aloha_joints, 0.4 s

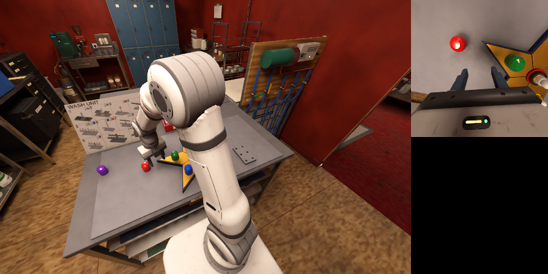R joints -19 16 118 0 43 2, 484 143 980, 4 1 -100, 30 -95 0, 54. Torso joints 492. Base. Camera -1 114 1529, 66 -32 -68, -44 -90 0
[-0.327, 0.282, 2.065, -0.008, 0.756, 0.032, 0.49, 0.492, 0.000, 0.000, 0.000]

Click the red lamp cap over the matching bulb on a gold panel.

[-0.406, 0.447, 1.884, 0.000, 0.796, 0.106, 0.49, 0.492, 0.000, 0.000, 0.000]
